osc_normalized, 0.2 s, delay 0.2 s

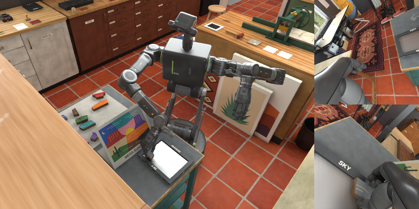R 581 -39 763, -1 -1 -100, 92 -40 0, 18, tips 15 23 124, 15 68 125, 6 45 63, -11 43 55, -22 42 50. L 331 364 1041, -1 0 -100, -100 0 1, 96, tips 15 12 123, 21 -106 124, 4 -106 125, -13 -107 122, -28 -104 102. Base. Camera 1330 267 1913, -69 -24 -68, -34 94 1

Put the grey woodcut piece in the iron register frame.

[0.010, -0.031, -0.014, 0.000, 0.000, 0.000, 0.94, 0.000, 0.000, 0.000, 0.000, 0.000, 0.000, 0.000, 0.000, 0.000, 0.000, 0.000, 0.000, 0.000, 0.000, 0.000, 0.000, 0.000, 0.000, 0.000, 0.000, 0.000, -1.00, 0.000, 0.000, 0.000, 0.000, 0.000, 0.000, 0.000, 0.000, 0.000, 0.000, 0.000, 0.000, 0.000, 0.000, 0.000, 0.000, 0.000, 0.000]
